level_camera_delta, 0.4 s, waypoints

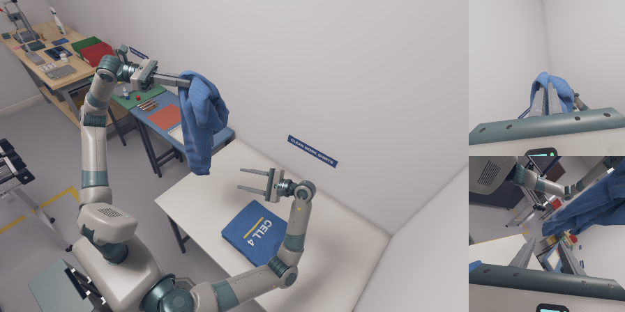R 34 840 639, -88 25 42, 16 -66 73, 60. L -156 458 749, 99 12 -12, -12 0 -99, 8. Base. Camera 1276, 0 74 67, 100 0 0

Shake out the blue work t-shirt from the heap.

R488516505468493521500 L500500488500512500498 B500500500
